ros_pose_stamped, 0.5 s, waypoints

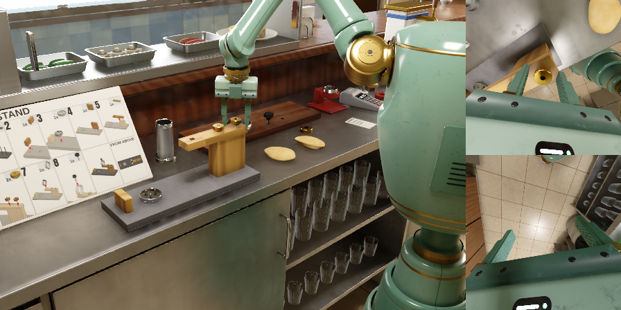R 335 -340 1183, 0 0 -100, 22 98 0, 110. L 67 569 1071, 0 0 -100, 11 -99 0, 50. Base. Camera -1147 356 1557, 89 16 -43, 18 -98 1
right_pose: {position: {x: 0.3348, y: -0.3397, z: 1.1832}, orientation: {x: 0.108, y: 0.994, z: 0.000, w: 0.000}}
right_gripper: {position: 0.1100}
left_pose: {position: {x: 0.0667, y: 0.5693, z: 1.0708}, orientation: {x: -0.998, y: -0.057, z: 0.002, w: 0.001}}
left_gripper: {position: 0.0501}
base: {forward: 0.0000, left: 0.0000, turn_left: 0.000}

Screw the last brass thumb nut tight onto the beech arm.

right_pose: {position: {x: 0.3354, y: -0.3397, z: 1.1831}, orientation: {x: 0.108, y: 0.994, z: 0.000, w: 0.000}}
left_pose: {position: {x: 0.0663, y: 0.5698, z: 1.0714}, orientation: {x: -0.816, y: -0.579, z: 0.000, w: 0.004}}
base: {forward: 0.0001, left: 0.0000, turn_left: 0.000}
